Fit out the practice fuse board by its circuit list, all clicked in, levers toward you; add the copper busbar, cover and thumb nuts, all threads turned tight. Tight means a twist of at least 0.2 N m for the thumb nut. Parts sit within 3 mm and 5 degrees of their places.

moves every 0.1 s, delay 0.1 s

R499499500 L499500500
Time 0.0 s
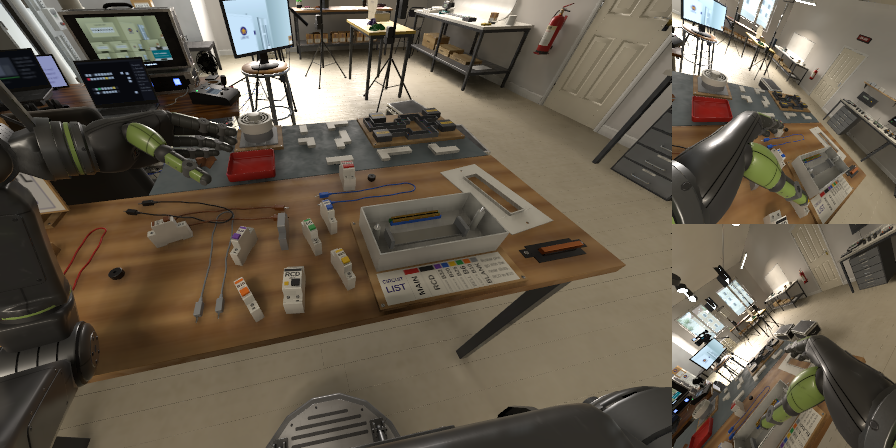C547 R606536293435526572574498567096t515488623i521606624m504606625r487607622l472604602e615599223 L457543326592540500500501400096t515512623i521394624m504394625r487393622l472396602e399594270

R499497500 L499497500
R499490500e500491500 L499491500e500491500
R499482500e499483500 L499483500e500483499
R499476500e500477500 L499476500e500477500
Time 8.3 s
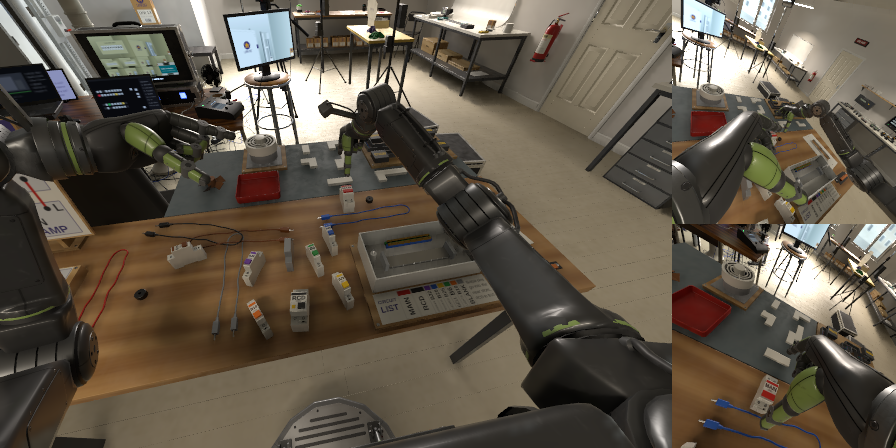C547 R507593401487599497485501599072t515488623i515605624m506543575r490540566l479539560e558567317 L458543326592540500500501400071t515512623i515396624m506456575r490460566l478461560e399593269

R501498501502500493500
R501498501502500495500
R501497500501499497500e497493501
hold
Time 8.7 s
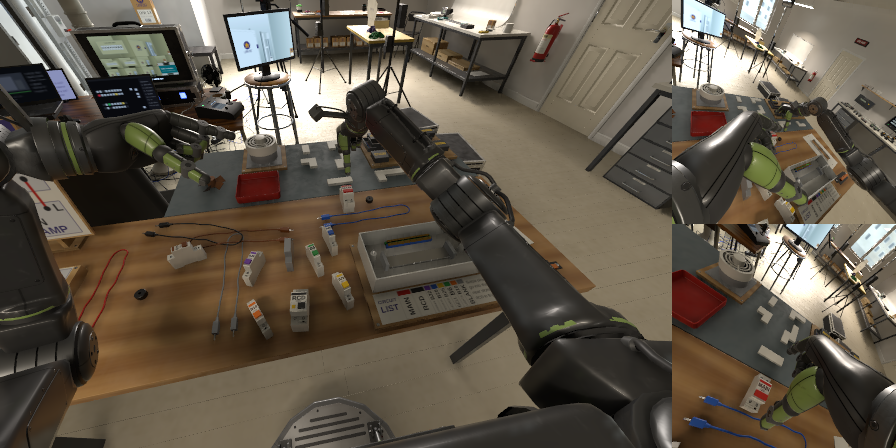C547 R507592403499600500484500599072t515488623i515605624m506543575r490540566l479539560e555564318 L458543326592540500500501400071t515512623i515396624m506456575r490460566l478461560e399593269

hold
hold
R501499499
hold
R501500499t500505502i500490502 L499500499500501501500t500495501i500505501
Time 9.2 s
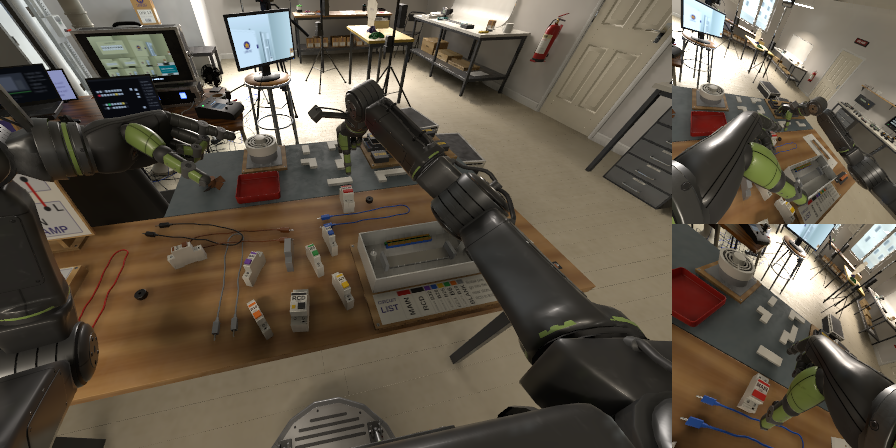C547 R508593403500600500483500599072t515488623i515605624m506543575r490540566l479539560e555563318 L458544326592540500500501400071t515512623i515396624m506456575r490460566l478461560e399593269

R501508498t500512502i500483502 L490506498500507504500t500488501i500512501
R501519498t500511501i500484501 L479514498501513509500t500486501i500512500
R501526498501501499500t500512500i500491500 L468522498502520515500t500487500
R501528498t500509500 L459528498504526518500t500488500i500508499
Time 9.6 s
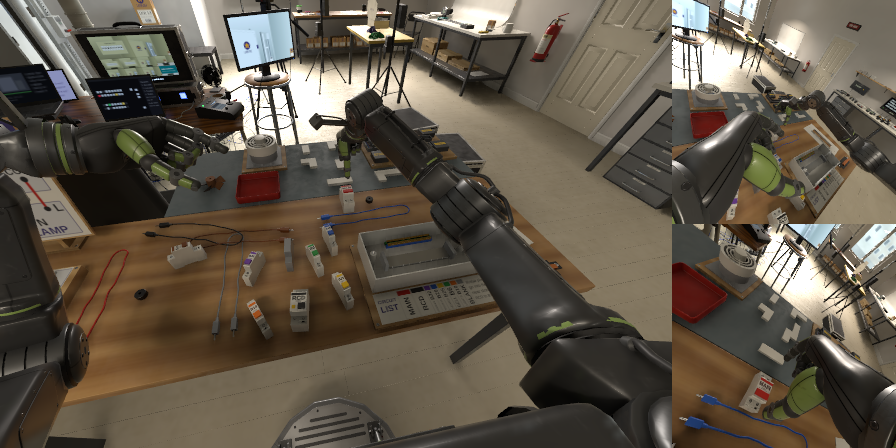C547 R507598403500600500483500599052t515499625i515588626m506543575r490540566l479539560e555566317 L451548325587548489486501401051t515499624i515410626m506456575r490460566l478461560e397592268

R502524499t500511501i501488500m500500499r500500499l500500499 L455531496506529519500t500487500i500513500e478474496
R502516499t500503500i500499500m500500499r500499500l501500500 L455532495509530519500t500494500i500506500m500500499r500500499e472466491
R501507498t500512499i500488499m500500499r500500499l501500499 L455532494511530519500t501479498i501520498m500500497r500500497l501499498e472463489
Rt500498499i500506500m500500501r500500501l501500500 L455532494513530518500t500497500i500503500m500500499r500501500l501500500e478464491
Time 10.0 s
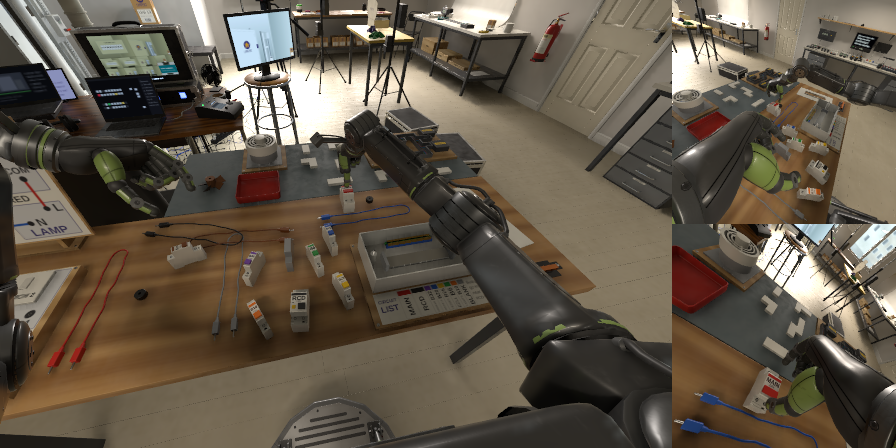C547 R508607403501600500484500599039t515509625i515582626m506543574r490540566l479539559e556571316 L431563323559571463446501416034t515487624i515420625m506456574r490459566l478461560e388582265

Ri500505500m500500501 L454533493515530516500t500499500m500500501r500500501e483469492
L455532493517530514500e486472491
L455533492518530512500e488477490
L454534491519530511500e489480489
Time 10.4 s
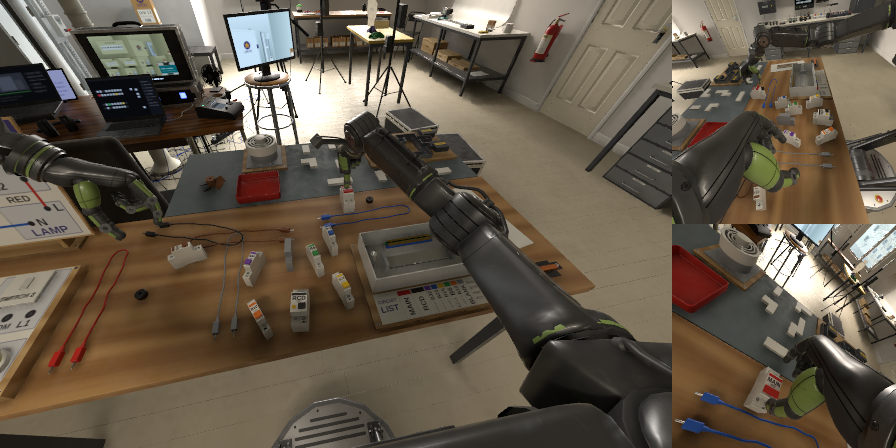C547 R508608403501600501484500599042t515508624i515586626m506543575r490540566l479539559e556572316 L410579320524590463415501447028t515483624i515423625m506456574r490460566l479461560e380569261

L454534491520530508500e493491490
L455534491521530506500e496500492
L458539491519528504500
L462544492517525502500
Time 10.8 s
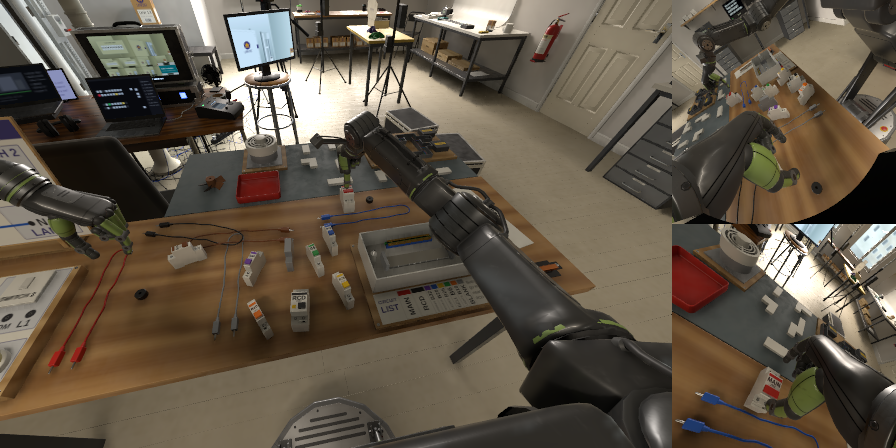C547 R508607403501600501484500599042t515507624i515586626m506543575r490540566l479539559e556572316 L389594318503599485401501488028t515483624i515423625m506456574r490460566l479461560e376564255

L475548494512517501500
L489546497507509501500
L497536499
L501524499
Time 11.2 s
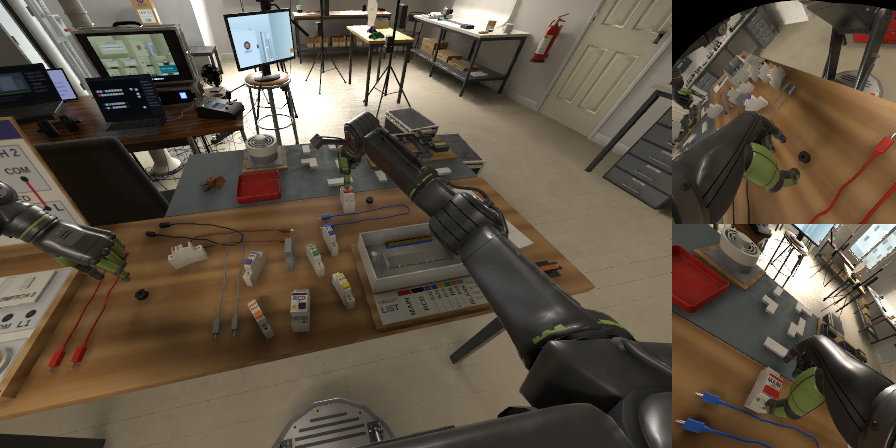C547 R508608403501600500484500599042t515507624i515586626m506543575r490540566l479539559e556572316 L379615317500600500400500510028t515483624i515423625m506456574r490460566l479461560e376570252

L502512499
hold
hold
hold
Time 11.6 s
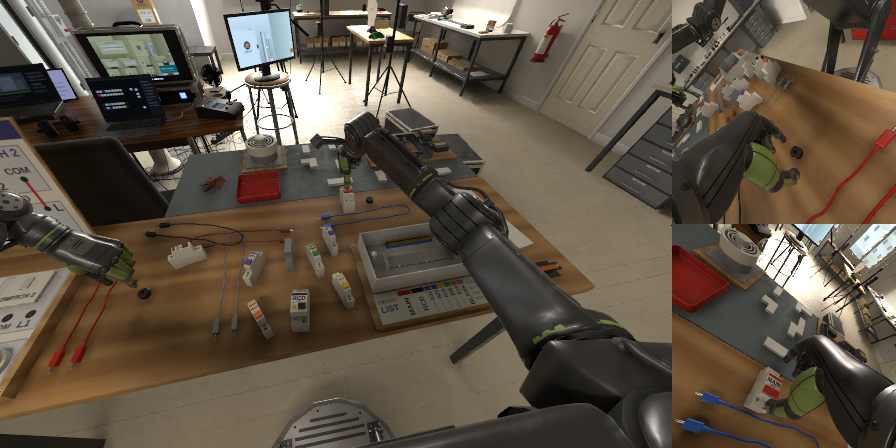C547 R508608403501600500484500599042t515507624i515586626m506543575r490540566l479539559e556572316 L379620317500600500400500510028t515483624i515423625m506456574r490460566l479461560e377572252

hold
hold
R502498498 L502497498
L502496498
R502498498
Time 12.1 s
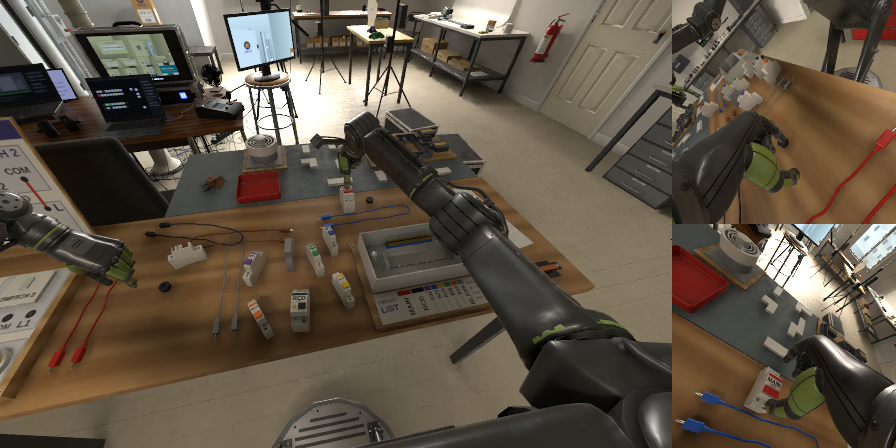C547 R508608403501600500484500599042t515507624i515586626m506543575r490540566l479539559e556572316 L379620317500600500400500510028t515483624i515423625m506456574r490460566l479461560e377572252

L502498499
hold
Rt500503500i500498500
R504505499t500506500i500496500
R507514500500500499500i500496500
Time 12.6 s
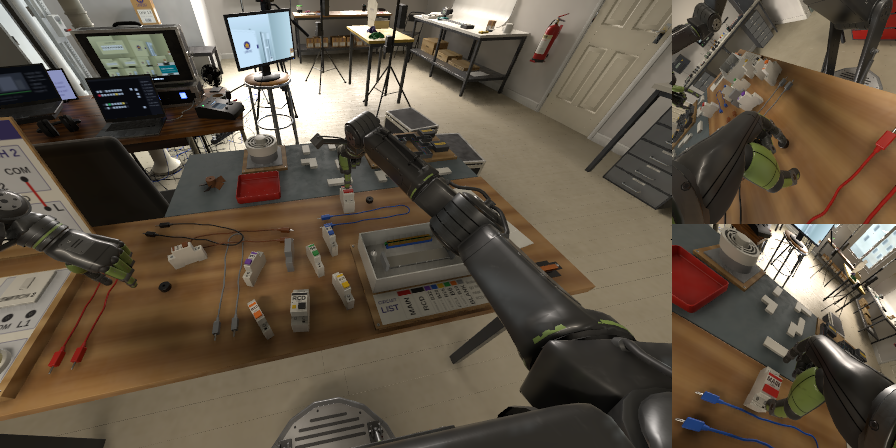C547 R508607402501600500484500599042t515508624i515586626m506543575r490540566l479539559e557572316 L379619317500600500400500509028t515483624i515423625m506456574r490460566l479461560e377572252

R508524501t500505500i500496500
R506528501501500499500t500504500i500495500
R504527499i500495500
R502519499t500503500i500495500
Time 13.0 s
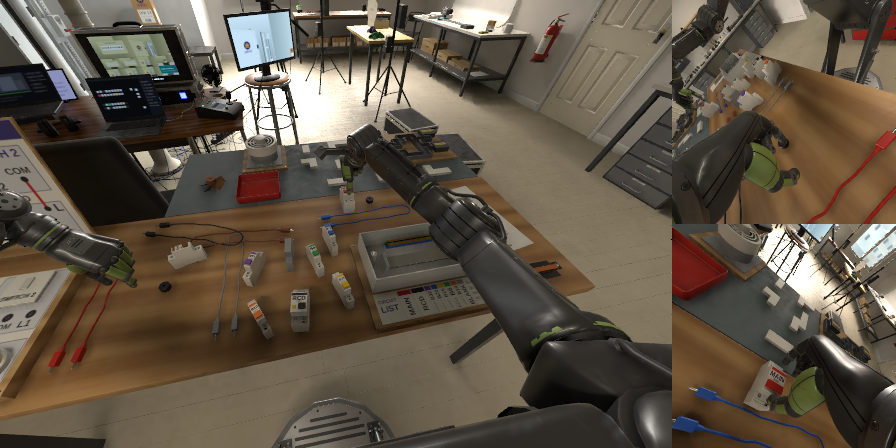C547 R511617403502600501484500599033t515514624i515580626m506543575r490540566l479539559e557576315 L379619317500600500400500510028t515483624i515423625m506456574r490460566l479461560e377572252

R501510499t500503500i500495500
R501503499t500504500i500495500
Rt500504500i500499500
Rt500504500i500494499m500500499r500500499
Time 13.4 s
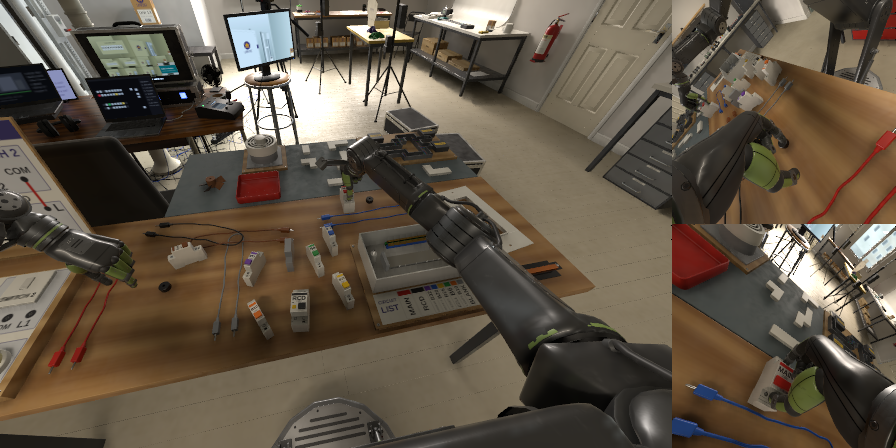C547 R511622403502600501484499599027t515517624i515575626m506543575r490540566l479539559e556578314 L379619317500600500400500510028t515483624i515423625m506456574r490460566l479461560e377572252

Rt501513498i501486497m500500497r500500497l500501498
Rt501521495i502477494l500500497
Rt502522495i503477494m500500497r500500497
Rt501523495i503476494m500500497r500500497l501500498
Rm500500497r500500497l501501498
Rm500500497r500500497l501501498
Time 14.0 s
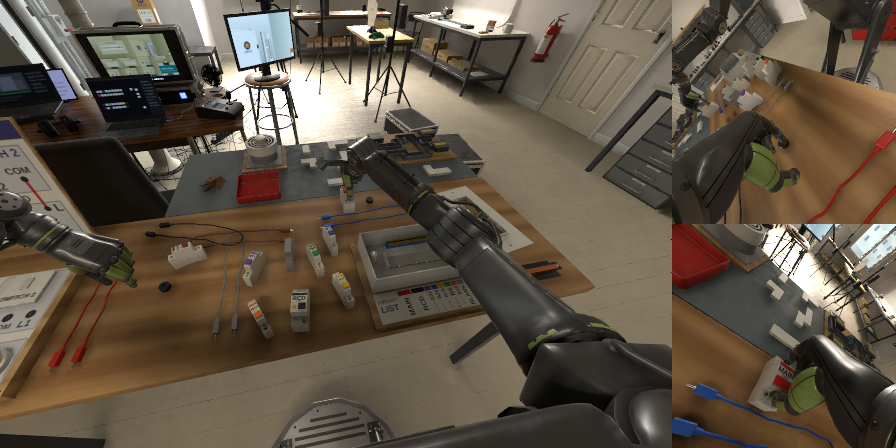C547 R511622403502600501484499599024t515519624i515573625m506544570r490540562l479539556e556578314 L379619317500600500400500509028t515483624i515423625m506456574r490460566l479461560e377572252

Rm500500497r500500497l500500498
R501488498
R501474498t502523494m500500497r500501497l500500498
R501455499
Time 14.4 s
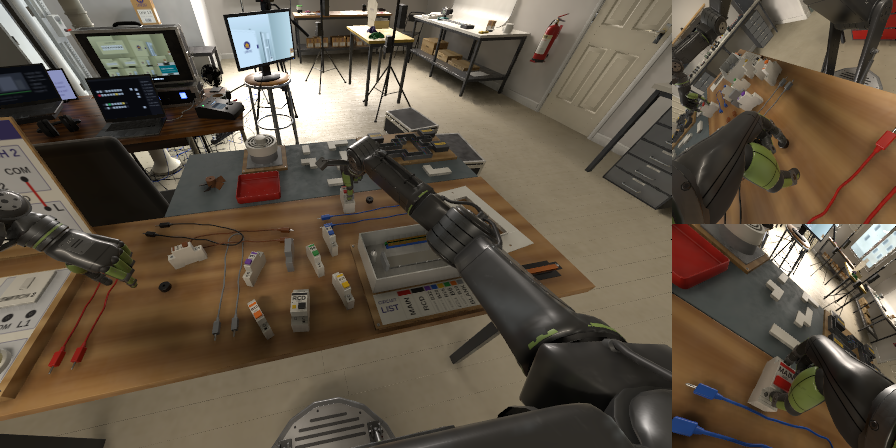C547 R511621403503600501484500599024t515519624i514573625m506544567r490540559l479540554e556578314 L379619317500600500400500510028t515483624i515423625m506456574r490460566l479461560e377572252

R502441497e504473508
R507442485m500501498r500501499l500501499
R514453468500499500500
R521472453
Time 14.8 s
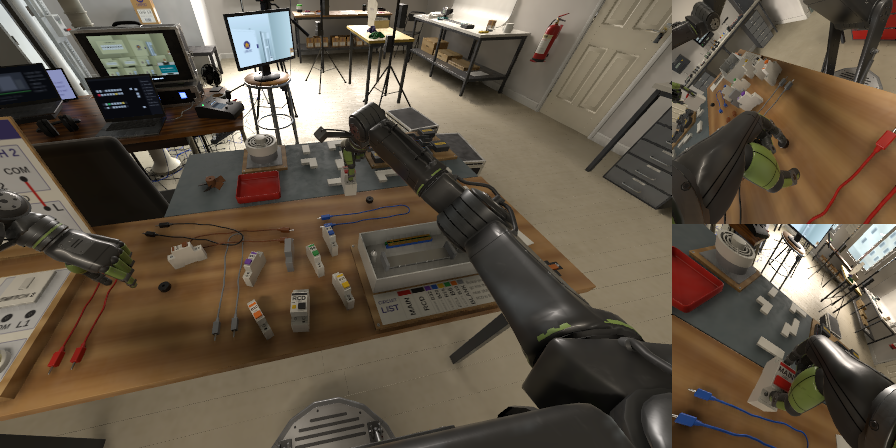C547 R512600401502600502484499599024t515519624i514573625m506544564r490541557l479540552e561570316 L379619316500600500400500510028t515483624i515423625m506456574r490460566l479461560e377572252

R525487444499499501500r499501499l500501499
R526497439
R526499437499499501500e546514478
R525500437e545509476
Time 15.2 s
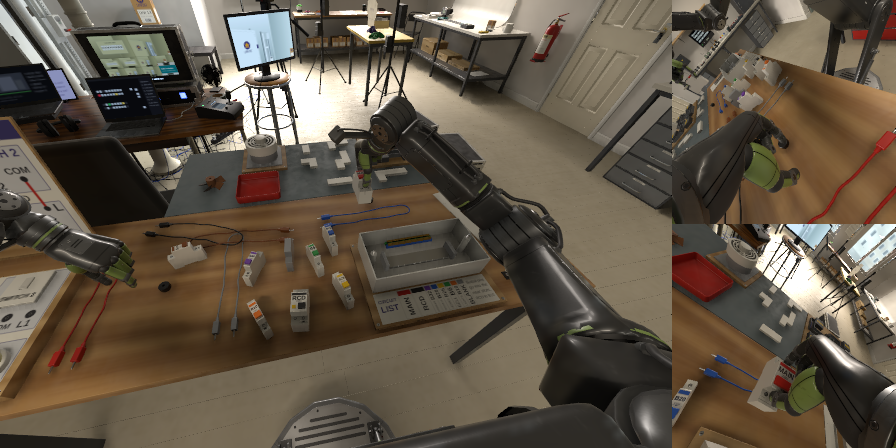C547 R519593382501600502483499599025t515519624i514573625m506545563r490542556l478541551e580576310 L379619317500600500400500509028t515483624i515423625m506456574r490460566l479461560e377572252

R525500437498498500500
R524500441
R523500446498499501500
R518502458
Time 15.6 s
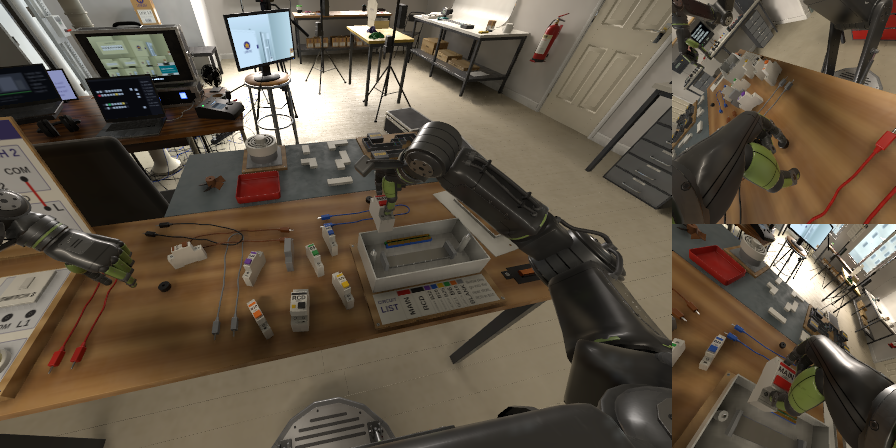C547 R530593356501600501481499598025t515519624i514573625m506545563r490542556l478542551e599579300 L379619317500600500400500509028t515483624i515423625m506456574r490460566l479461560e376572252

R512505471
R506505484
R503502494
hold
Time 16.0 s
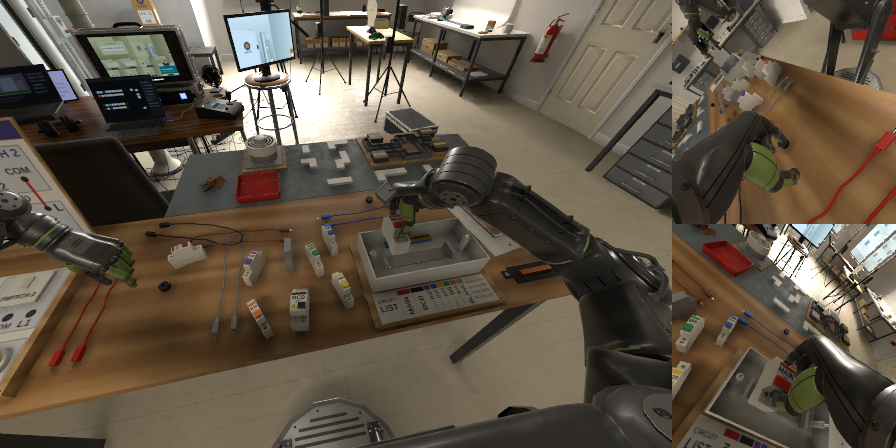C547 R536595340500600500481500598025t515519624i514573625m506545563r490542556l478542551e607579293 L379619317500600500400500510028t515483624i515423625m506456574r490460566l479461560e376572253

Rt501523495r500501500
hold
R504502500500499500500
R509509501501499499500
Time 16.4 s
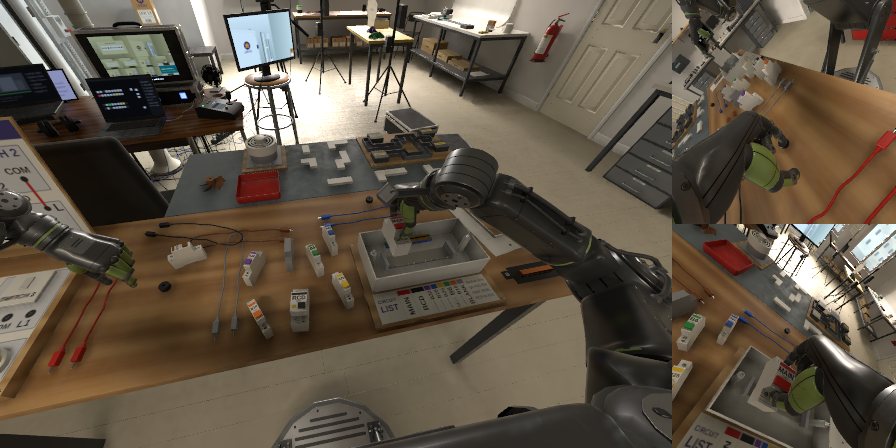C547 R536595339500600500481500598025t515519624i514573625m506545563r490543556l478542551e607579292 L379619317500600500400500510028t515483624i515423625m506456574r490460566l479461560e376572252

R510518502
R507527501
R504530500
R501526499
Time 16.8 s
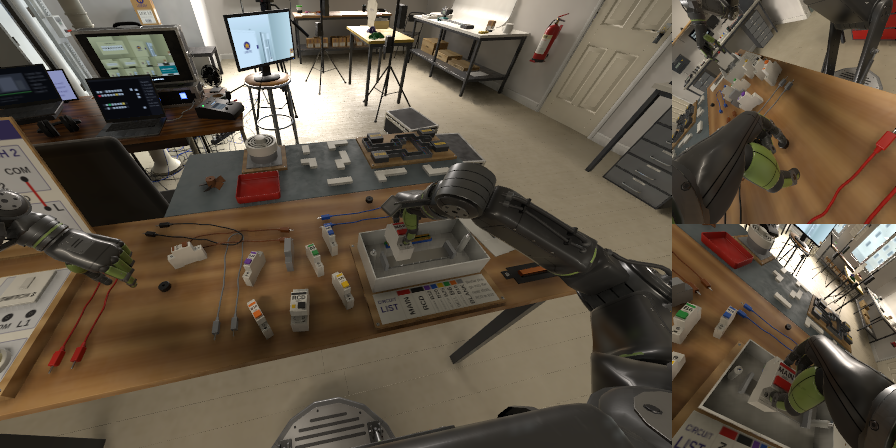C547 R539603341501600501480500598025t515519624i514573625m506545563r490543556l478542551e610581287 L379619317500600500400500509028t515483624i515423625m506456574r490460566l479461560e376572252

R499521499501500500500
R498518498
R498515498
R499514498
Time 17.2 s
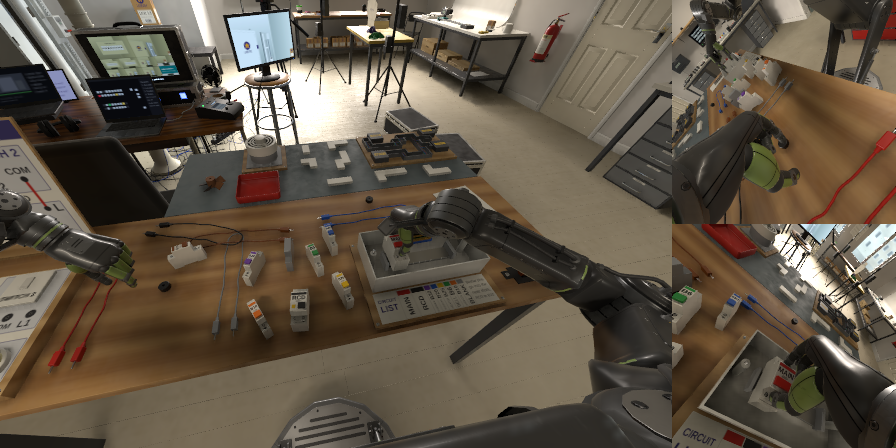C547 R539613341501600501480499598025t515519624i514573625m506545563r490543556l478542551e611585284 L379619317500600500400500509028t515483624i515423625m506456574r490460566l479461560e376572252

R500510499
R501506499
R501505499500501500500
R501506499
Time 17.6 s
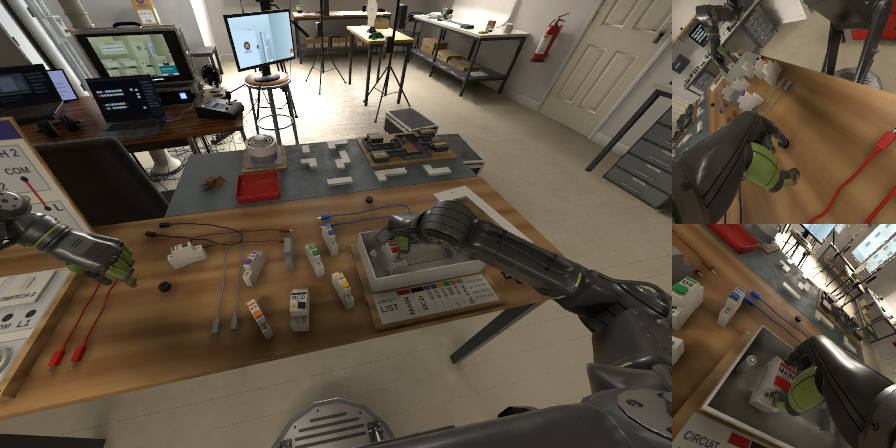C547 R538618341501600502480499598025t514519624i514573625m506545563r490543556l478542551e611587283 L379619317500600500400500509028t515483624i515423625m506456574r490460566l479461560e376572253

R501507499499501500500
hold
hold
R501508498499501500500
